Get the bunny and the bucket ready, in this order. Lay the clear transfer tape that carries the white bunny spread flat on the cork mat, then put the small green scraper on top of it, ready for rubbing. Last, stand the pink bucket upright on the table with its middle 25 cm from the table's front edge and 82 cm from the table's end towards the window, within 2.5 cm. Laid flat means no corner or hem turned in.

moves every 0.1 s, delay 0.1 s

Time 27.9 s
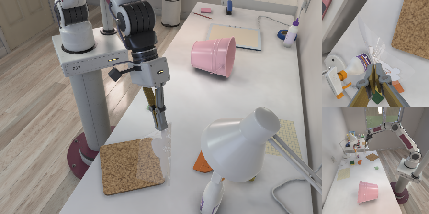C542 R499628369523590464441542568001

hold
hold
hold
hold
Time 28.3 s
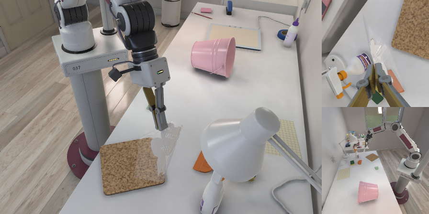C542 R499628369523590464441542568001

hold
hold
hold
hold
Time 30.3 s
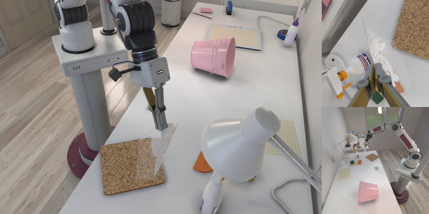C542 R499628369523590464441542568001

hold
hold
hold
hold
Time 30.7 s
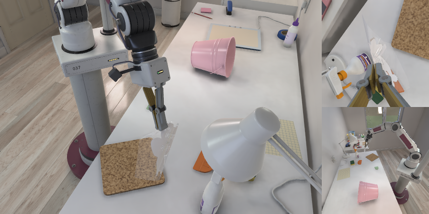C542 R499628369523590464441542568001

hold
hold
hold
hold
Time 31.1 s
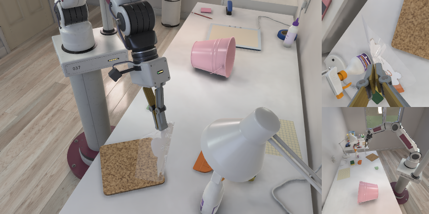C542 R499628369523590464441542568001

hold
hold
hold
hold
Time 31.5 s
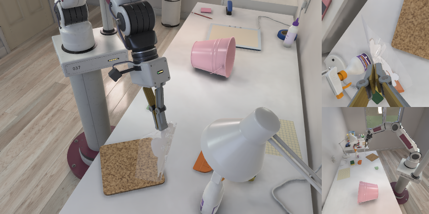C542 R499628369523590464441542568001

hold
hold
hold
hold
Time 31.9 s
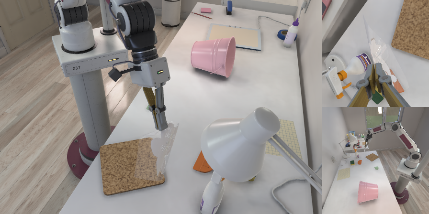C542 R499628369523590464441542568001

hold
hold
hold
hold
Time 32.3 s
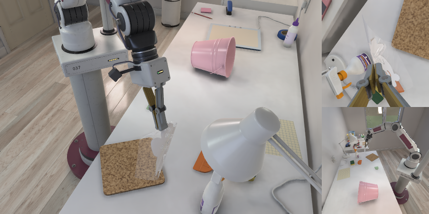C542 R499628369523590464441542568001

hold
hold
hold
hold
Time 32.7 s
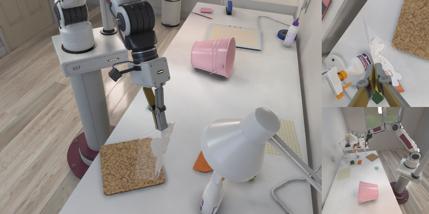C542 R499628369523590464441542568001

hold
hold
hold
hold
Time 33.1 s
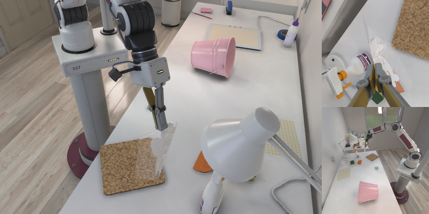C542 R499628369523590464441542568001

hold
hold
hold
hold
hold
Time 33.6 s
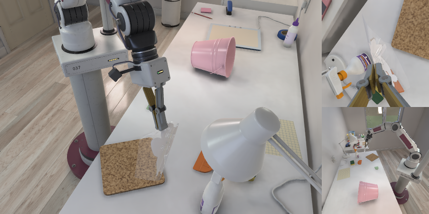C542 R499628369523590464441542568001

R503506504500499500500
R506511508499498499500
R504516512499498498500
R498517515498497497500
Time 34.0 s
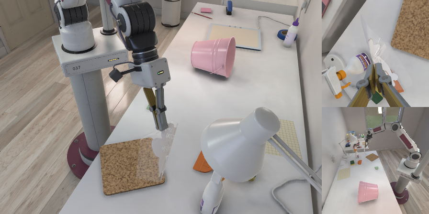C542 R500629370523590464440543568001

R487516517498496496500
R476514518498495496500
R468513518498494496500
R465515518498494496500
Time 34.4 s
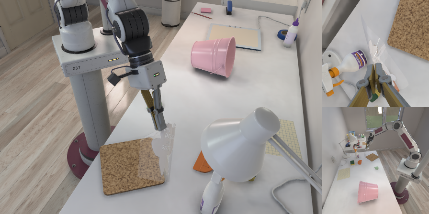C542 R498634375528588462439546564001

R464517518497494495500
R464518517497494495500
R466518514497494495500
R469519512498494496500
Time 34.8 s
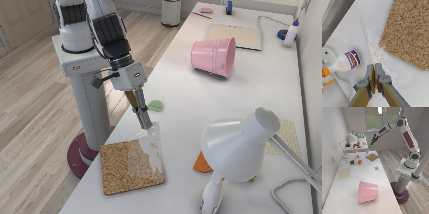C542 R487639380535586462438552559001

R472519510498495496500
R474521509498495496500
R475522509497495496500
R475523508497495496500
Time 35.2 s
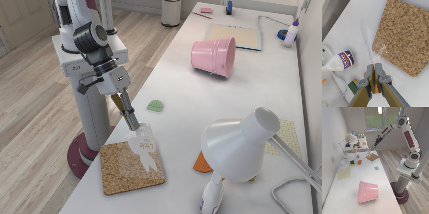C542 R478645384541583463437556554001

R476524507497494496500
R477526507497494496500
R478529506497494495500
R478531505496494495500
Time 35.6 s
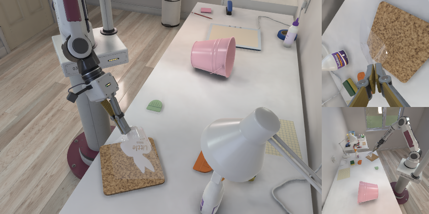C542 R470652386547580463436560549001

R480532504496494495500
R481530504496494495500
R483530504497495496500
R485529504497495496500
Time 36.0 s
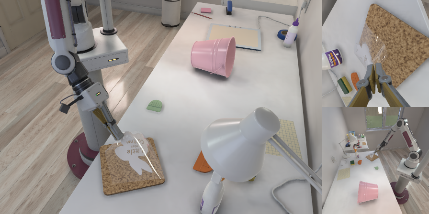C542 R464662388554576464437565542001

R488528503498495496500
R489527503498496497500
R492525502498496497500
R493523502498497498500
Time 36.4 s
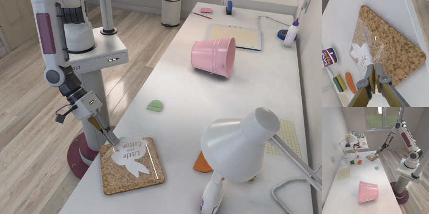C542 R459671389559573465438569538001

R495517501
hold
R499503500500499499500
hold
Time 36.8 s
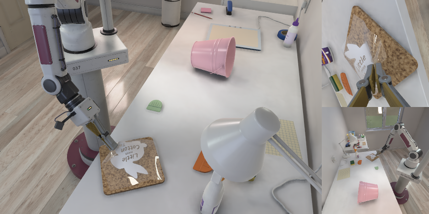C542 R458677389561571465438570535001

hold
R500501500500500500500
hold
hold
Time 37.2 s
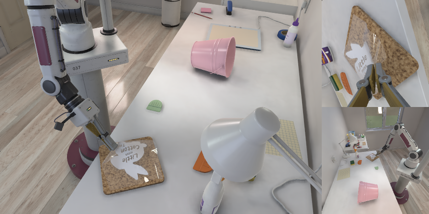C542 R458677389562571465438571535001

hold
R500500501500500500522
hold
hold
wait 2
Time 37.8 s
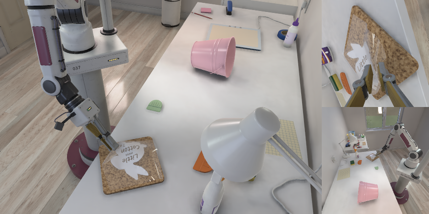C542 R458677389562571465438571535024

hold
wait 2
R493497504
R486495508
R479492512
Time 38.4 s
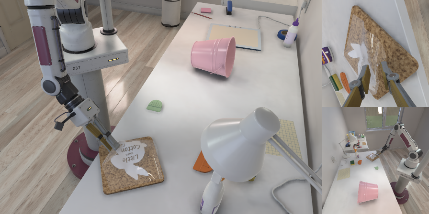C542 R457677389562571465438571535024

R476490513
R475483514
R476477515500500501508
R485473519501499503500
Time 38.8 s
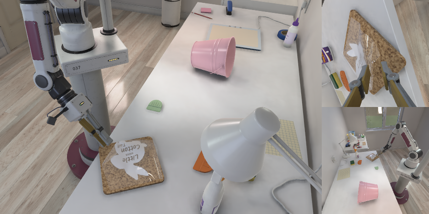C542 R450674393562571465438571535024

R497475523502499507533
R517482528502499512500
R535491532501500518500
R546498539500500521540
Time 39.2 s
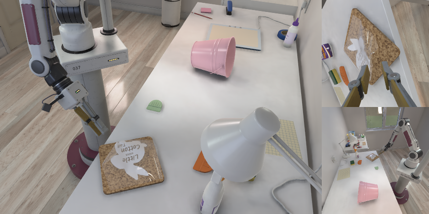C542 R448666399558574466434567535035

R550501547501499522523
R548503552502499521524
R541503549502499519500
R534503544502499516500
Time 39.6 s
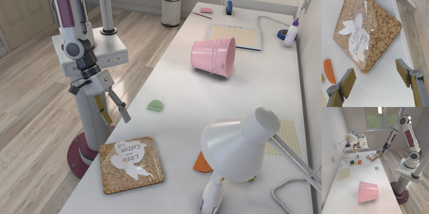C542 R462666412540586467421550535093

R530503540502499514500
R527503537502499513500
R524502530500499511500
R521501523498499509500
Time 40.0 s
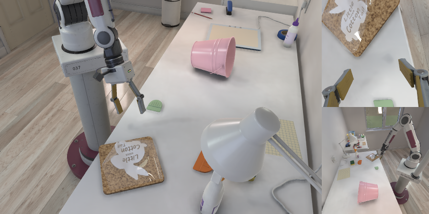C542 R472667426525592468413536535095

R519501518497499508500
R518501516497500508500
R518500515497500507500
R518500515497500507500
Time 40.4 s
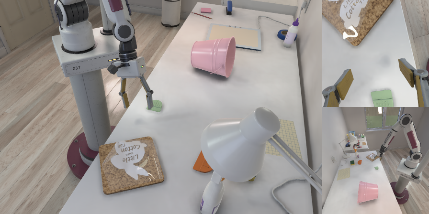C542 R479667432516593466410528534095

R519500517498500508500
R524502527499499512500
R529505540501498516500
R531510548502497517500
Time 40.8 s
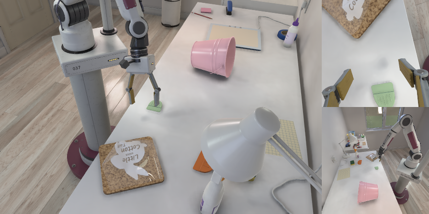C542 R485667438508593464408520533095

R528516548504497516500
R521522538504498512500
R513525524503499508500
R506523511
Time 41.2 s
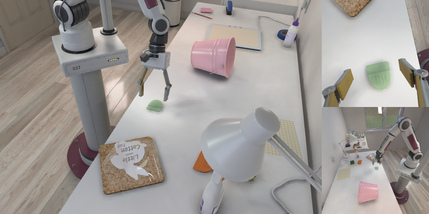C542 R493671451492594466405503531095

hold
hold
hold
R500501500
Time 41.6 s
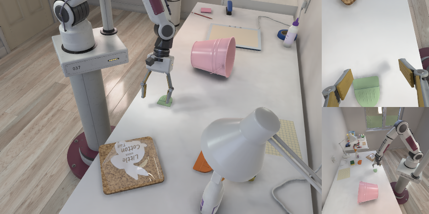C542 R495676454489594467405499530095

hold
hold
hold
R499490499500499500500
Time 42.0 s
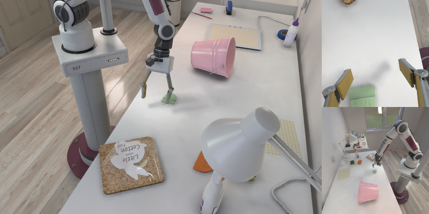C542 R495677454489594467405500530095

R498481497499497502494
R493477489497491507500
R488480481495484514486
R482487473493477520500
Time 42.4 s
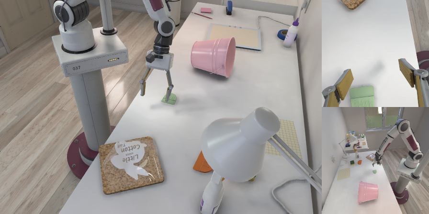C542 R494672453488593465403497525094

R479493468491472524485
R478497466490470526500
R479499465489468527493
R480499466489468528500
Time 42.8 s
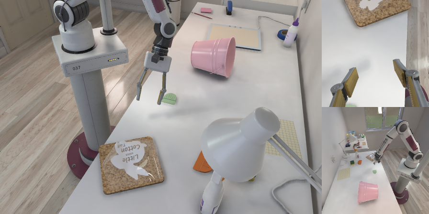C542 R487669443478585452404474498070

R480499467489467528494
R481499467489467528500
R481499468489467527493
R482499468489467527500
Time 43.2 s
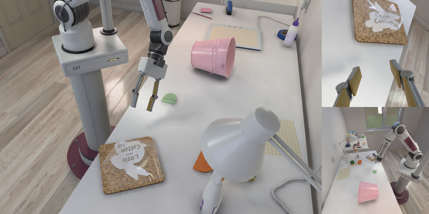C542 R481669432475571434421446472057

R482499468489468527494
R482499467489468527500
R482500467489468527493
R482500467489468527500
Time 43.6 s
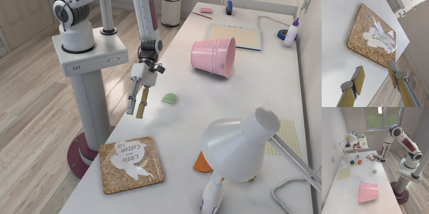C542 R475669422482556419453423457044

R483501468490469525496
R485505470491474522500
R488511473493479517500
R492517478495486511500
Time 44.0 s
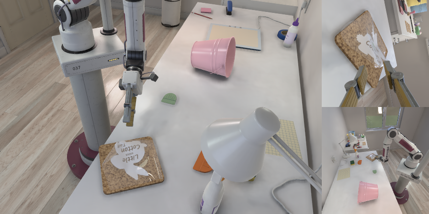C542 R470669412495544410489410457036

R495519483497492506500
R498515489
hold
hold
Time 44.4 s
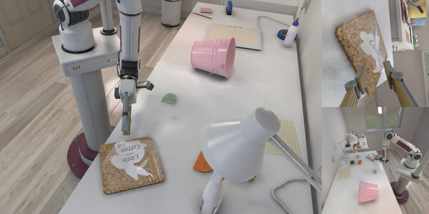C542 R468674407501540408500408460036

hold
hold
R498502495
R497504489
R497505484
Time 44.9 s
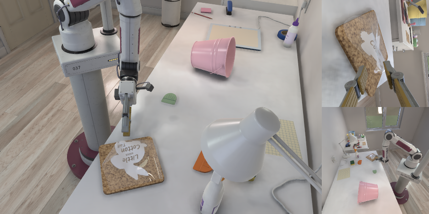C542 R468675406501540408500408460036

R498505483
R499504483
R499503484
R499502485
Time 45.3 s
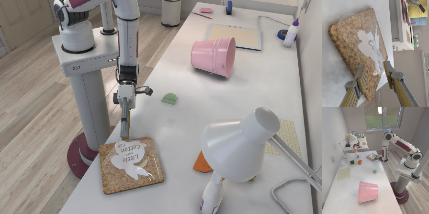C542 R468677401501540408500408460036

R499502486
R500501490
hold
hold
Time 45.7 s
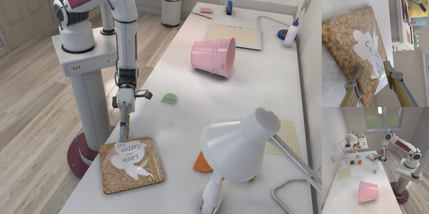C542 R467677397501540408500408460036

R500500499500500500464
hold
hold
hold
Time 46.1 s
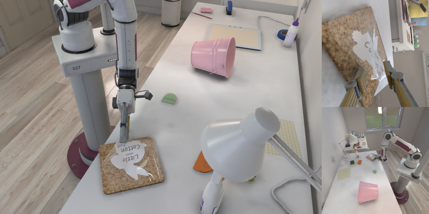C542 R468677396501540408500408460036

hold
hold
R500499500
R500494498
